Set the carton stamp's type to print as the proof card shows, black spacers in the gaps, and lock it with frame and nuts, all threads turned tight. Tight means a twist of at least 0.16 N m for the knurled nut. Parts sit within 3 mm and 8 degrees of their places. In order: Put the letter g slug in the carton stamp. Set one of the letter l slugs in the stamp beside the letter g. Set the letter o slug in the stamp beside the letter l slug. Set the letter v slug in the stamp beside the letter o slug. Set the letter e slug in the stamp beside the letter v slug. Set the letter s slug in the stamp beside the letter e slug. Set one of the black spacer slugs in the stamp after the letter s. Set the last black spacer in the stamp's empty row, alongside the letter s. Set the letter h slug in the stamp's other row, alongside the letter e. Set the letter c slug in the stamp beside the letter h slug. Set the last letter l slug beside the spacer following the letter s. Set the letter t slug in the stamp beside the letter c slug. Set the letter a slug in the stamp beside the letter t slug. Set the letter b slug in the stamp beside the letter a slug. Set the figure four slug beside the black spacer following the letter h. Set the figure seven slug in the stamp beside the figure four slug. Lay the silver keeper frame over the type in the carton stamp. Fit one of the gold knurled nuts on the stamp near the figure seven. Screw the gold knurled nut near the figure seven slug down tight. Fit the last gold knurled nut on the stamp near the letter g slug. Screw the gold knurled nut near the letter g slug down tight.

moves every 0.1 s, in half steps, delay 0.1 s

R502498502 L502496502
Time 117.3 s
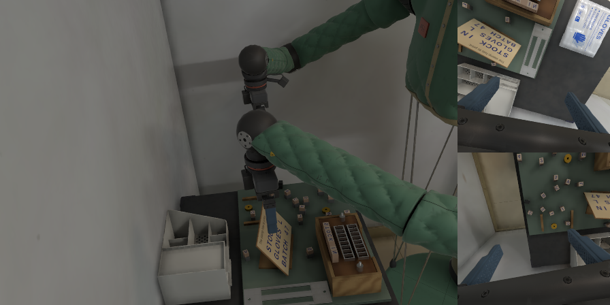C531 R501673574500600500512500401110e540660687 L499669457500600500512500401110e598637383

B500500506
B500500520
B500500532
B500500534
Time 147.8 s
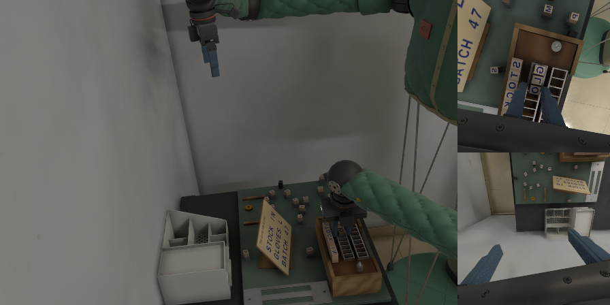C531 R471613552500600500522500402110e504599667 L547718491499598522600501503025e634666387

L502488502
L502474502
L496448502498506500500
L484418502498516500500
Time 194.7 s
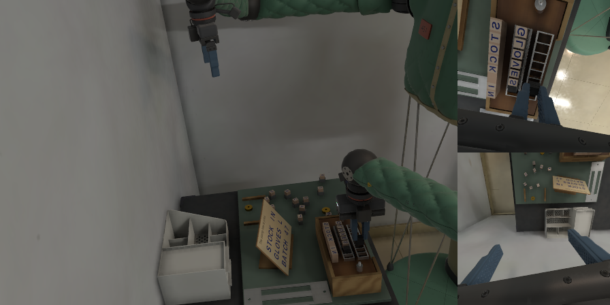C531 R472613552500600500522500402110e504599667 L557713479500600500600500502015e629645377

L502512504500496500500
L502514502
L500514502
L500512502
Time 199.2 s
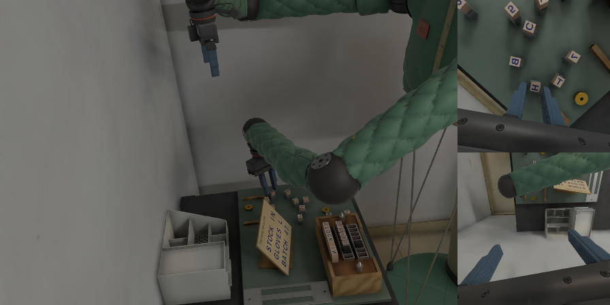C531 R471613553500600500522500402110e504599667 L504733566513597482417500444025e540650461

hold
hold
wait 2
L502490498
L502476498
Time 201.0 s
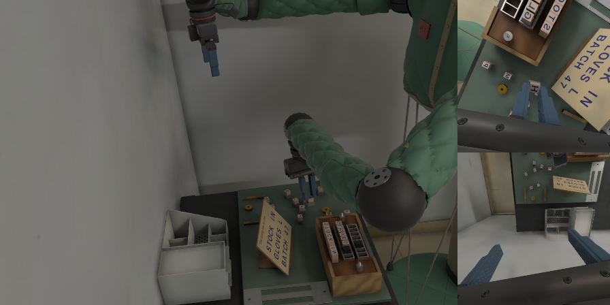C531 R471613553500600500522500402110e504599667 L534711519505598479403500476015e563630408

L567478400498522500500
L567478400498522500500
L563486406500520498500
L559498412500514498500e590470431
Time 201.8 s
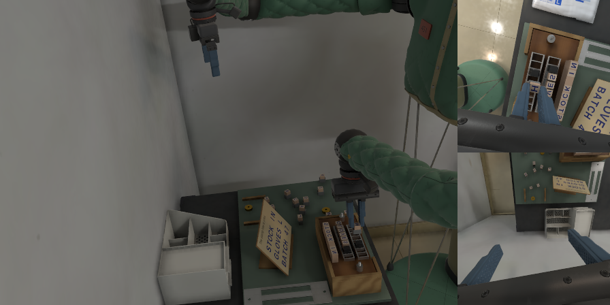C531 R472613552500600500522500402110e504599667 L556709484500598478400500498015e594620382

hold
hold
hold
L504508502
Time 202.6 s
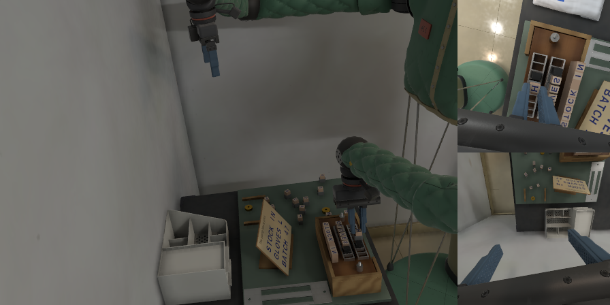C531 R472613552500600500522500402110e504599667 L557714485500598478400500499015e593622383

L502514502
L500512502
L500510502
L500504502
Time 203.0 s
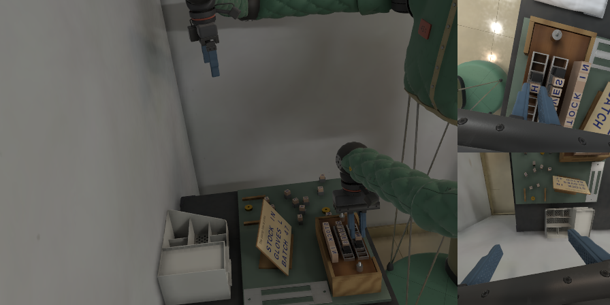C531 R472613552500600500522500402110e504599667 L556718485500598478400500499015e593624384

hold
hold
L500498502500500500510
hold
hold
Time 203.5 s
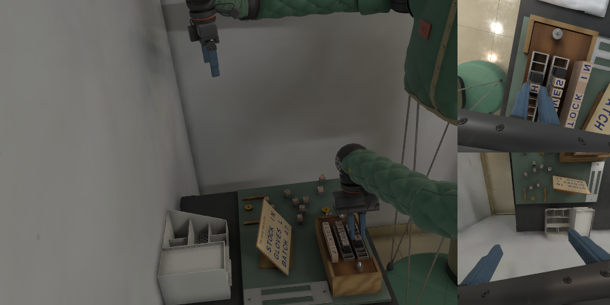C531 R472613552500600500522500402110e504599667 L556718485501598478400500499025e593624384

hold
L502490500
L502474500
L495460518500498500500
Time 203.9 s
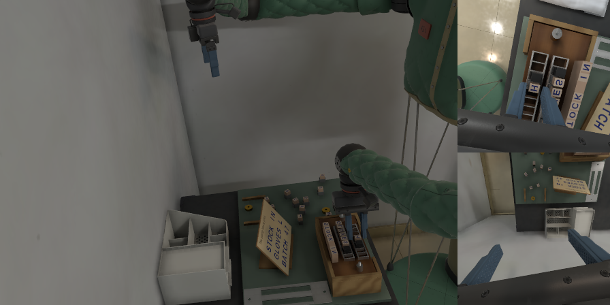C531 R471613552500600500522500402110e504599667 L556718485500598478400500499025e593624384

L479452549500494500500
L462462577500488500500e416506554
L451490597500482500500e398524577
L445514608500478500497e399540591
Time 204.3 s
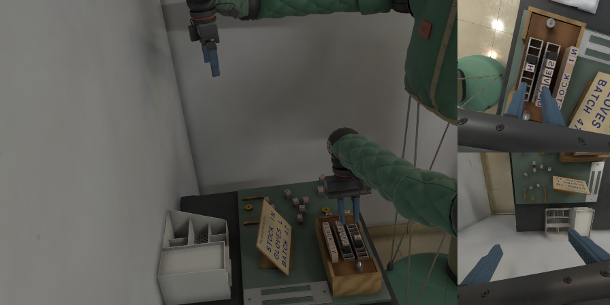C531 R472613552500600500522500402110e504599667 L552709494501598479400500494025e583623389

L447524614500478500500
L447526612500478500500
L449528610500478502500
L447528608500478502500
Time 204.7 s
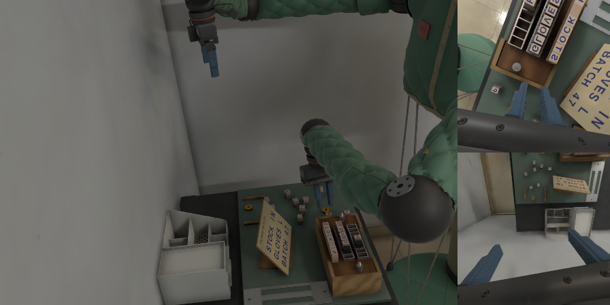C531 R471613553500600500522500402110e504599667 L538715521506597479403501475022e559636416

L449530606500478502500e443544602
L449530604502480502500e449538602
L453532593502484502500e459536595
L464532571500490502500
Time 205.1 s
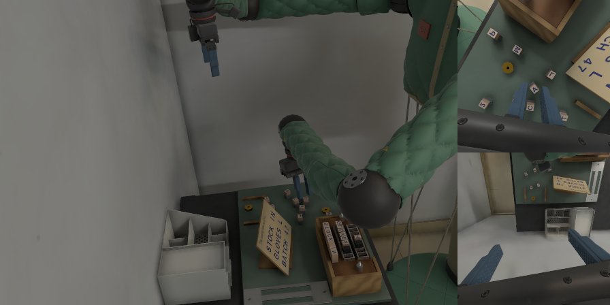C531 R471613553500600500522500402110e504599667 L526722544509597480408500460022e548645438

L479530541
L492520514
L500508502502500500500
hold
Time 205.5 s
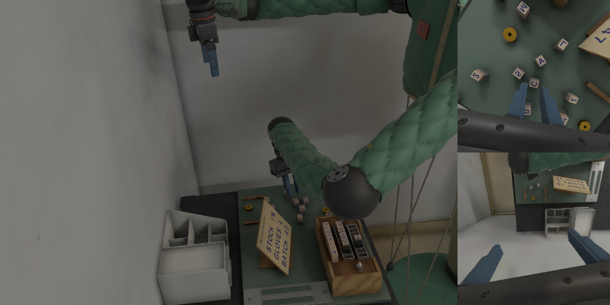C531 R471613553500600500522500402110e504599667 L522728553510597480410500457022e546648444

hold
hold
hold
hold
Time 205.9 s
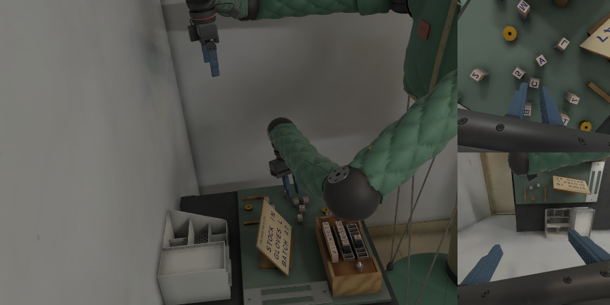C531 R471613553500600500522500402110e504599667 L522728553510598480410500457022e546648444

L504498494
hold
hold
hold
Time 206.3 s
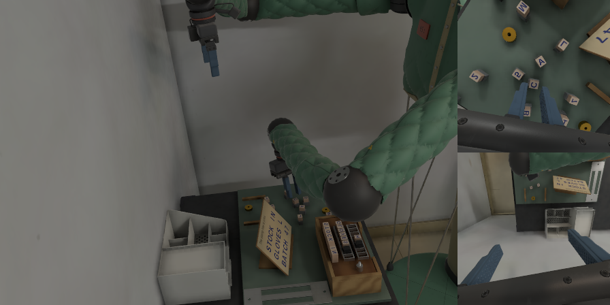C531 R471613553500600500522500402110e504599667 L522728552510598480410500457022e546648444

hold
L502508500500498502500
L502518500500496502500
L502522500
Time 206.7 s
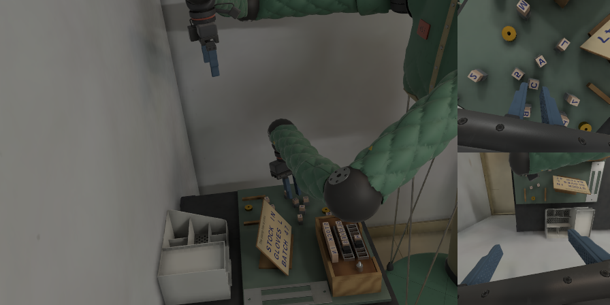C531 R471613553500600500522500402110e504599667 L522730552509598480410500456022e547649444

L502520500500500500488
L502512498
L502502498
hold
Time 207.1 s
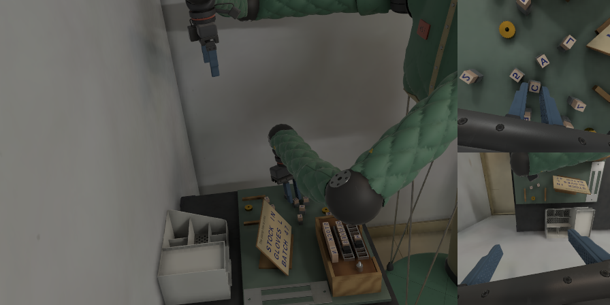C531 R471613553500600500522500402110e504599667 L522734552510598480410500456015e547651445

hold
hold
L502494500
L502482498
L504466494
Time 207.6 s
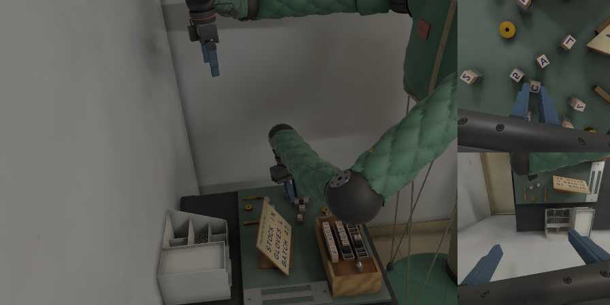C531 R471613553500600500522500402110e504599667 L522733552510598480410500456015e547651444

L515444474500504500500
L531430451500510500500e508458446
L544436425500516500500e522452423
L553450406500520498500e535456411
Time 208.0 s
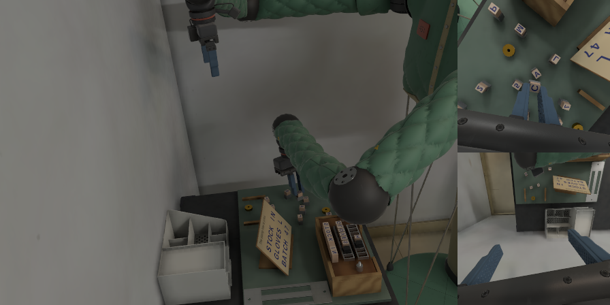C531 R471613553500600500522500402110e504599667 L527720542507598480407499462015e550642433

L559460396500522498500e549460403
L559466394500522500500e557458402
L557470398500522500500e561456406
L559470396498522498500
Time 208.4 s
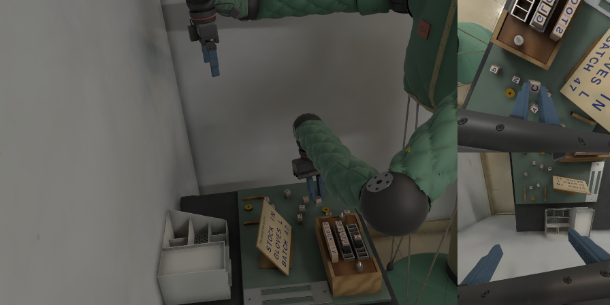C531 R472613553500600500522500402110e504599667 L540712519504598480402499479015e562632410

L559472396498522498500
L559472396500522500500
L557484400500518500500
L551496410500514500500e586466431
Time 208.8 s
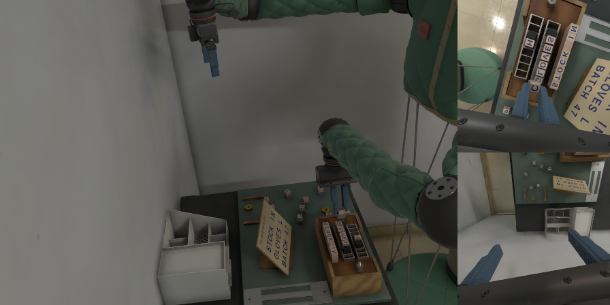C531 R472613553500600500522500402110e504599667 L552707497501598479400499494015e582624390

L534510443498508498500
L515520474
L504516494
hold
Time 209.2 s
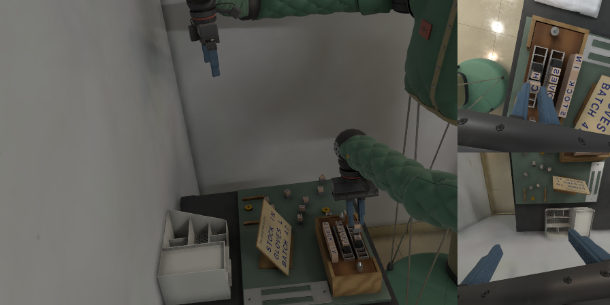C531 R472613552500600500522500402110e504599667 L557710488501598478400500498015e590621385

hold
hold
L504496502
hold
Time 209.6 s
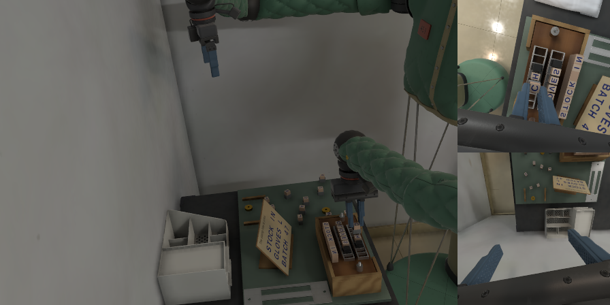C531 R472613552500600500522500402110e504599667 L557710488501598478400500498015e590622385

hold
L502498504
hold
hold
L502496502
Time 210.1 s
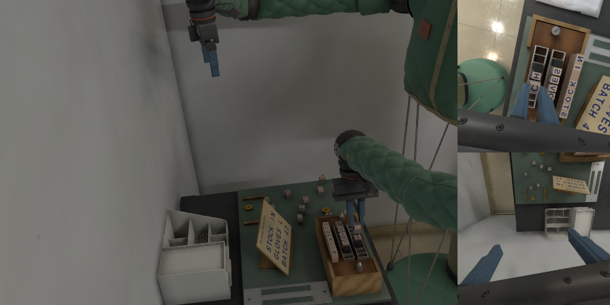C531 R471613552500600500522500402110e504599667 L557710489501598478400500498015e590622385

hold
L502502502
L500512502500502500500
L500518502
L502520502
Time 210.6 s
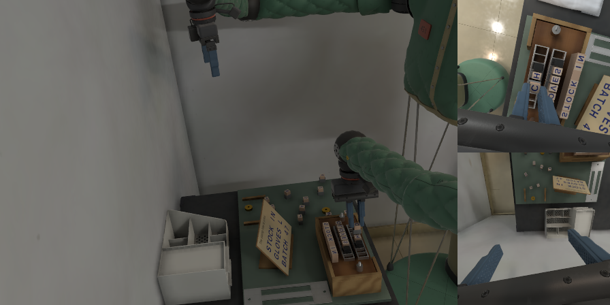C531 R472613552500600500522500402110e504599667 L557712489501598478400500499015e590623385

L502518502
L502514502
L502512502
L500512502
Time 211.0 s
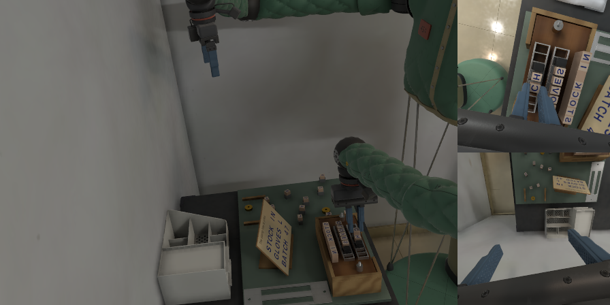C531 R472613552500600500522500402110e504599667 L556716489501598478400500499015e589625386

L500510502
hold
hold
L502498500500500502510
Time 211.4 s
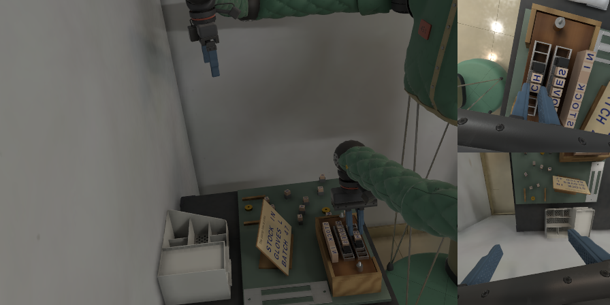C531 R472613552500600500522500402110e504599667 L556718489501598478400500499015e589626386

hold
hold
hold
L502496502
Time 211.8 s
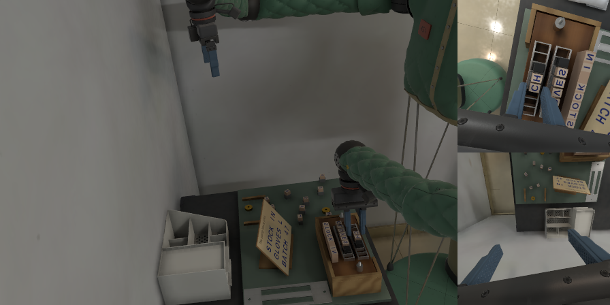C531 R471613552500600500522500402110e504599667 L556718489500598478400500499025e590626386

L502482502
L498466506500496500500
L481456525500476500500
L461456549500452500500e445504536
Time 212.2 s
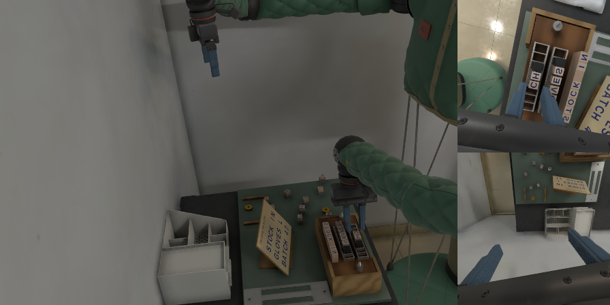C531 R472613552500600500522500402110e504599667 L554712491501598478400499491025e588625387

L446478568500428500500e432524554
L438506578500412500500e436550564
L438520582500406500500e446562566
L436526584500402500500e452566567
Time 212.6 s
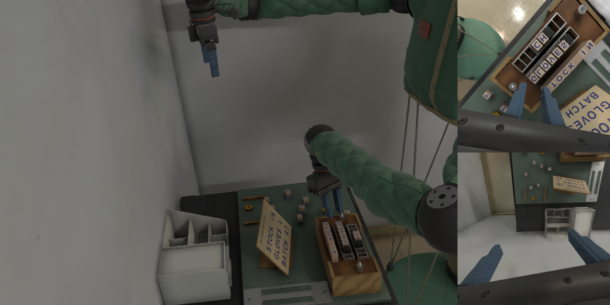C531 R471613552500600500522500402110e504599667 L541712507514598483425500434025e574634400

L438530580500404500500e462564565
L438536580500406502500e470566563
L442542572500416502500e478562559
L450546561500432502500
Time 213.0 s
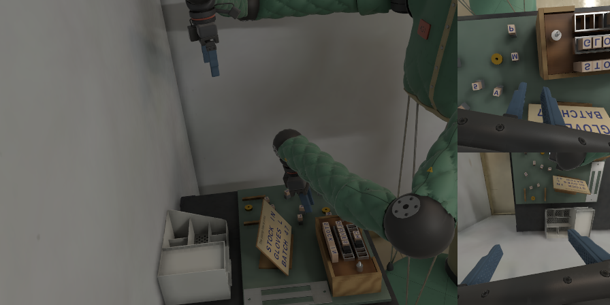C531 R471613553500600500522500402110e504599667 L529719523522597495478500402025e568644411

L467544539500458502500
L488534514502484502500
L500518500
hold
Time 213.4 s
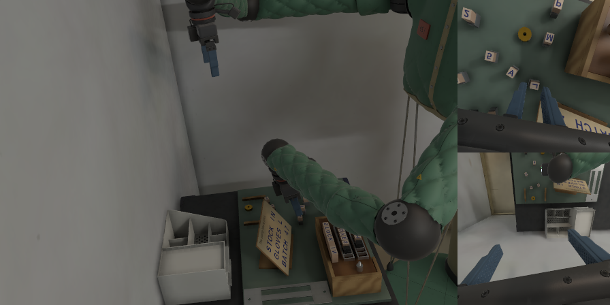C531 R471613553500600500522500402110e504599667 L522728530523597501505500400025e567653419

L502498498
hold
hold
hold
L502498498
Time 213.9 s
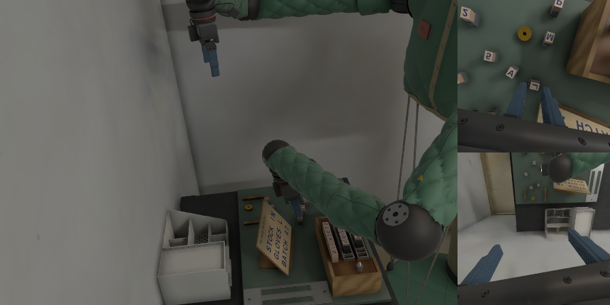C531 R471613553500600500522500402110e504599667 L523728530522598501505500400025e567654418

L502498496
hold
hold
hold
L502508500500502500500
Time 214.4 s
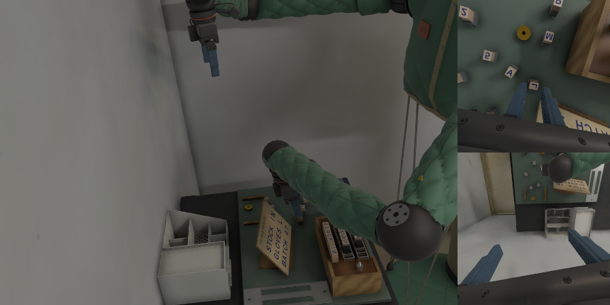C531 R471613553500600500522500402110e504599667 L522728530522598501505500400025e567654418

L502520500
L502524498500502502500
L502520498500502502485
L504510500
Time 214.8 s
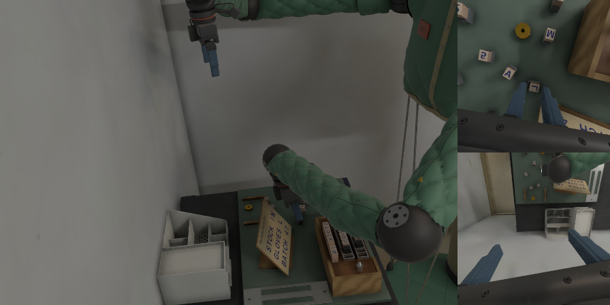C531 R471613553500600500522500402110e504599667 L522733529522598501503500400025e568656419

L504502500
L502498500
L502496500
L502484500
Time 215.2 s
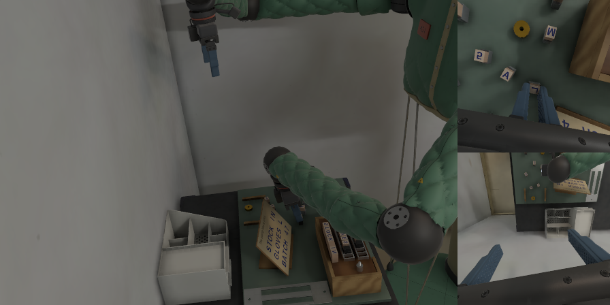C531 R471613553500600500522500402110e504599667 L523734530521598501503500400015e568656419

L502464498500496500500
L506434488500482500500e499476482
L513412476500466500500e513466462
L525410451500446500500
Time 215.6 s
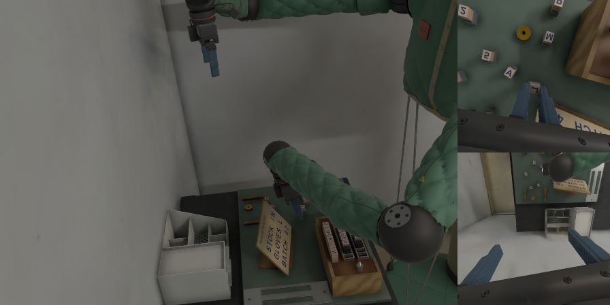C531 R471613553500600500522500402110e504599667 L523724528521598502512500401015e569651414

L536420425500428498500
L543446405500420498500
L547468399500422500500
L549480393500422500500e623476410
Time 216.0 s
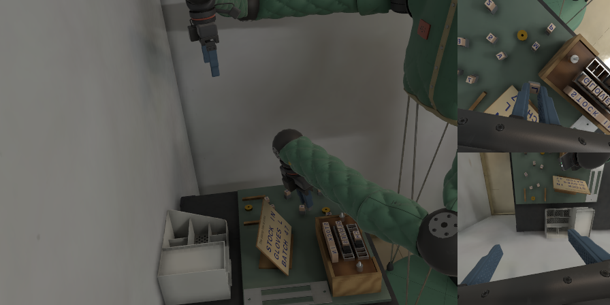C531 R472613553500600500522500402110e504599667 L529710514518598512555500417015e583647399

L549484391502420500500e628468418
L547486391500420500500e628462426
L547490395500424498500e624460438
L545498399500434500500e619458449
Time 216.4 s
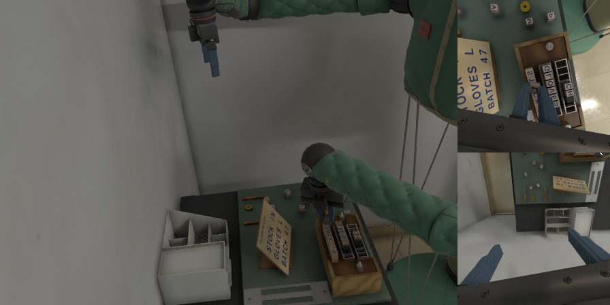C531 R472613552500600500522500402110e504599667 L539706490508598520593500463015e612640380

L538510415500450500500e593464465
L524518445500472500500
L511522476498490500500
L502514494
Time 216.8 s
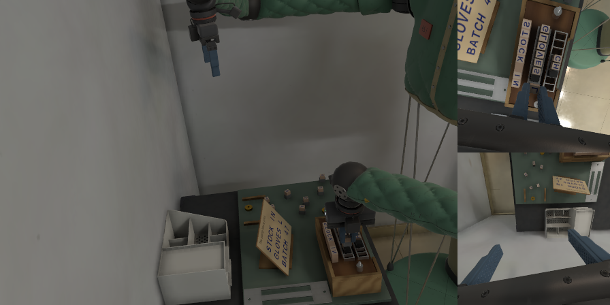C531 R472613552500600500522500402110e504599667 L548708471500597522600500501015e635632371

L502504500
L502498502500500500500
hold
hold
